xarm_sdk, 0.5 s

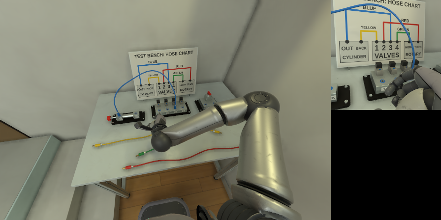R 474 2 116, 49 49 -72, 76 -64 9, 15, tips 14 20 90, 14 59 92, 5 36 62, -9 34 55. Base. Camera 129 -14 579, 66 -10 -74, -15 -99 0
arm.set_servo_cartesian([473.7, 1.7, 116.5, 172.9, -43.3, 54.9])
arm.set_gripper_position(155)
arm.move_thumb(14.4, 20.1, 90.4)
arm.move_index(14.0, 58.6, 92.0)
arm.move_middle(4.8, 36.3, 62.0)
arm.move_ring(-8.6, 33.6, 55.4)
base.move(0.0, 0.0, 0.0)

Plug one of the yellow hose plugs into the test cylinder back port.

arm.set_servo_cartesian([449.4, 130.5, 107.8, 176.8, -37.8, 76.4])
arm.move_thumb(14.3, 20.3, 90.4)
arm.move_index(13.9, 58.5, 91.9)
arm.move_middle(4.7, 36.4, 62.1)
arm.move_ring(-8.7, 33.6, 55.5)
base.move(0.1, -0.1, 0.0)
